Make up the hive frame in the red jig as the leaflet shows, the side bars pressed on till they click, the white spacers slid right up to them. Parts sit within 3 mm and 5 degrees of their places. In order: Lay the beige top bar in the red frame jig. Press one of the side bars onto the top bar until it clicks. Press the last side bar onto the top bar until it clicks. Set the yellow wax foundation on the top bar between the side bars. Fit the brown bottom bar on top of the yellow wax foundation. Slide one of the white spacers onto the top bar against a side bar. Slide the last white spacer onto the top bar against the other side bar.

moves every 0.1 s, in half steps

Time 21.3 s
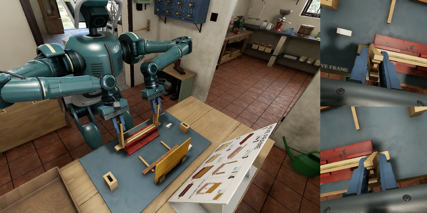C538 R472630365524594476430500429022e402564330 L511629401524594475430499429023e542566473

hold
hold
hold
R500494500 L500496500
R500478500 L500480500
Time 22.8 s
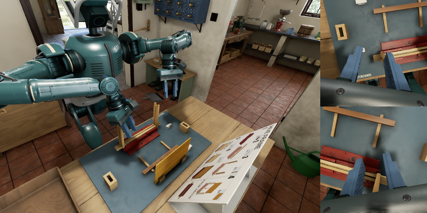C538 R487623357536593492473502404030e398564329 L526605401513594467407499462036e543561488

R568510478501464496500 L532526530500534500500
R581504478501466496500 L524528523500534500500
R588502481499466496500 L520526517500532500500
R581500484499464496500 L517524514500532500500e500514525
R568500486499464496500 L515524511500534500500
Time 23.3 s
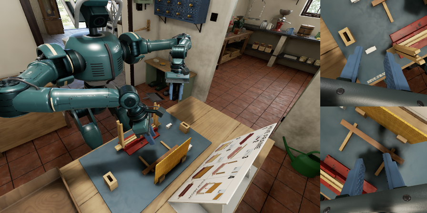C538 R508625352539592506506504400030e412569331 L532612407502594465400499493036e544567499

R556500489499464496500 L514522509500534500500
R549500491499464496500 L512522508500532500500
R545502492499464496500 L510522508500532500500
R540502492499464496500 L511522506500532500500
R536502493499464497500 L511520506500534500500
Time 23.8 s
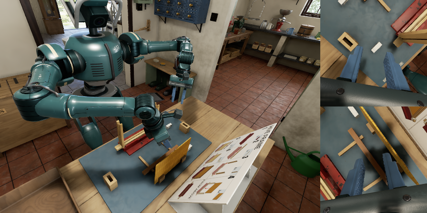C538 R521625350538590519540503408030e423574334 L536618409491594466403500524036e544572502

R532502494497466497500 L509520505498534499500
R530502493499466496500 L509522505498532499500
R530504493499464496500 L509520505500532500500
R529508495499464496500 L507520504500534500500
R525520500499470497500 L508520502500534500500
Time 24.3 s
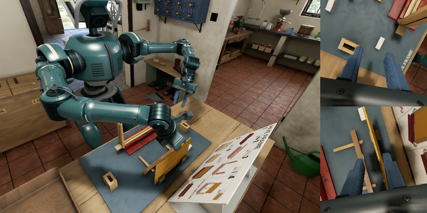C538 R529627348533589531567501426030e435578340 L538624410481594470416500554036e545576501

R522538505499482497500 L507522504500532500500
R516552509498490499500 L507518504500528500500
R512548508 L506514502500520500500e501498492
R508534507500500500500 L504508501500514500500e501494492
R503516503 Le500498500
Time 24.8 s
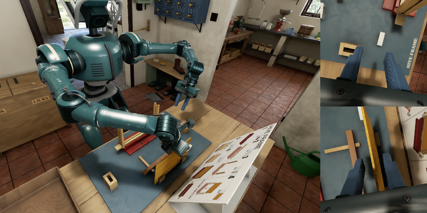C538 R533638350531589533572501431030e441584345 L539627411476594475428500570036e545577499

hold
R500500500
hold
R500500500500500500470
R500500500
hold
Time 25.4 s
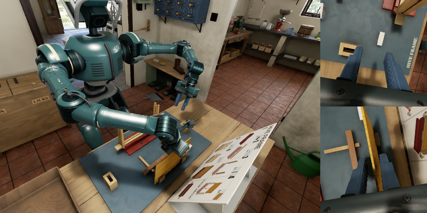C538 R533638350531589533572500431016e441584345 L539627411476594475428500570036e545577499

hold
hold
hold
hold
hold
R499494502
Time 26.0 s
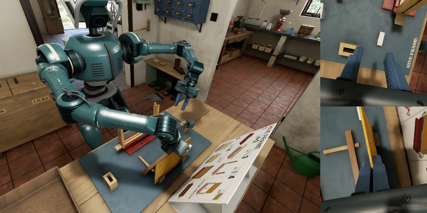C538 R533638350531589532572500430002e441584345 L539627411476594475428500570036e545577499

R497480501
R497460501
R497442501 L500500500
R493430508
R480426523e476456484
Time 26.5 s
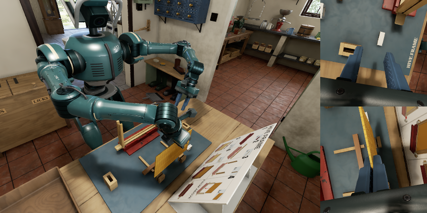C538 R532624352531589533572500431002e440579344 L539627411476594475428500570036e545577499

R465428537
R451434547
R445436553
R443436557
R443438557502500501500
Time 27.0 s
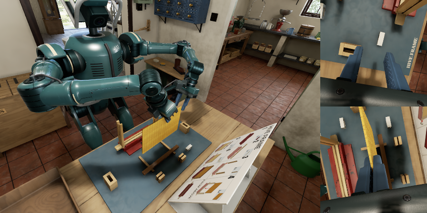C538 R518606365531589532572500430002e427568337 L539627411476594475428500570036e545577499

R443438557
R443436557 L499502496
R443436557 L495508484
R443444557 L489516469
R443464557e470474496 L483524448
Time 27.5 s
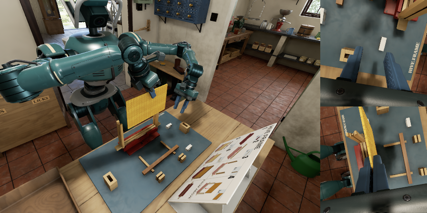C538 R502590380532589532572500430002e417559334 L538630406476594475428500570036e545578495

R447484554e472480497 L478530432
R456502544 L476532425
R469514532 L478530432
R484522518 L483522450
R494524504 L489514469
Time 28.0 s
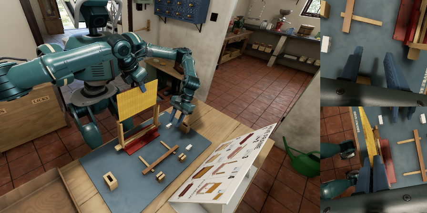C538 R493592389531589532572500430002e412558333 L532637389476594475428500570036e544582478

R500514500 L496506486
hold
hold
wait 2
R502502501 L497506489
R502504501 L492512472
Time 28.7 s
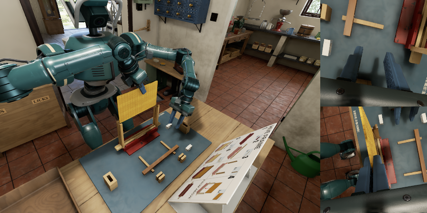C538 R493593389531589532572500431002e412559333 L532638387476594475428500570036e544582475

R503506499 L483522450
R503506499 L476530431
R502508501 L474536420
R500510500 L474536418
R500510500 L474534420499500497500
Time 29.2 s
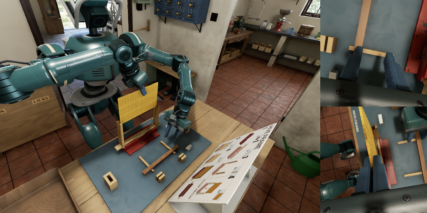C538 R493596389531589532572500431002e412560333 L526646369475594475428500570036e537587457

R500510500 L476532427
R500510500 L481524441
R500508500 L488516460
R500506500 L494508479
R500502500
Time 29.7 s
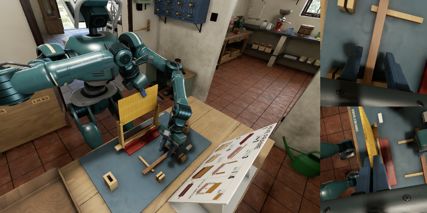C538 R493598389531589532572500430002e412561333 L522652355476594475428501570036e527591443

hold
hold
R500520500 L496516499
R500544500 L491532495
R500568500 L490538492
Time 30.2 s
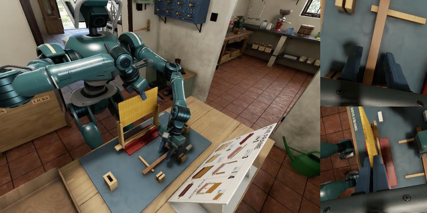C538 R493603389531589532572500431002e412563332 L521656355476594475428501570036e526593442

R501582498 L494530494
R501586498e498534493 L495518496
R501582498498502499500e499526496
R500564500
R500544500
